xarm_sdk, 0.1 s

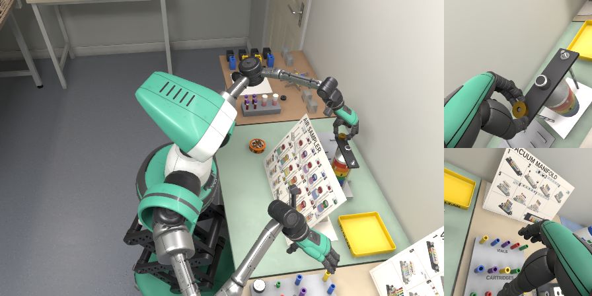R 475 -213 248, 0 0 -100, 100 0 0, 96, tips 15 -12 123, 21 106 124, 4 106 125, -13 107 122, -28 104 102. L 557 344 220, -1 1 -100, -100 5 1, 22, tips 15 -29 124, 25 -65 126, 6 -66 125, -10 -42 57, -22 -41 52. Base. Camera 336 -745 1188, -16 67 -72, 97 25 2
right.set_servo_cartesian([475.1, -213.0, 247.9, -179.8, 0.0, 89.9])
right.set_gripper_position(850)
right.move_thumb(14.9, -12.0, 123.1)
right.move_index(21.1, 105.6, 124.2)
right.move_middle(4.0, 106.3, 125.3)
right.move_ring(-12.5, 106.7, 121.6)
right.move_little(-28.1, 104.4, 102.2)
left.set_servo_cartesian([557.2, 343.9, 219.9, 179.4, 0.4, -92.7])
left.set_gripper_position(190)
left.move_thumb(14.6, -29.1, 124.1)
left.move_index(24.6, -64.9, 126.1)
left.move_middle(6.4, -66.3, 125.4)
left.move_ring(-9.9, -41.6, 57.0)
left.move_little(-21.8, -41.0, 51.7)
base.move(0.0, 0.0, 0.0)

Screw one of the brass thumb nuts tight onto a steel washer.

right.set_servo_cartesian([474.9, -213.8, 247.8, -179.8, 0.0, 89.9])
left.set_servo_cartesian([557.4, 343.9, 219.5, 179.1, -0.2, -119.2])
left.set_gripper_position(59)
left.move_thumb(16.9, -45.0, 119.3)
left.move_index(22.7, -54.0, 123.1)
left.move_middle(5.4, -56.3, 122.4)
left.move_ring(-9.9, -42.6, 56.0)
left.move_little(-21.8, -42.0, 50.7)
base.move(-0.1, 0.0, 0.0)
